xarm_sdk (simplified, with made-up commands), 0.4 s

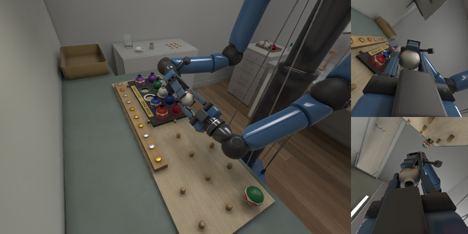R 473 -180 185, 33 94 -10, -69 17 -70, 54. L 474 -175 183, -7 -98 17, -69 17 71, 52. Base. Camera 836 130 511, -53 -53 -66, -74 67 7
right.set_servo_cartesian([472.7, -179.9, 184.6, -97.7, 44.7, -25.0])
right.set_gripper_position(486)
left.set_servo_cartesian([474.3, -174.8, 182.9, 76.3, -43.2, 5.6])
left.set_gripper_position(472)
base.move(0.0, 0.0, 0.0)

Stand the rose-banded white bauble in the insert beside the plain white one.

right.set_servo_cartesian([472.4, -179.7, 184.6, -97.8, 44.7, -25.1])
right.set_gripper_position(427)
left.set_servo_cartesian([474.0, -174.6, 183.1, 76.3, -43.2, 5.6])
left.set_gripper_position(680)
base.move(0.0, 0.2, 0.0)
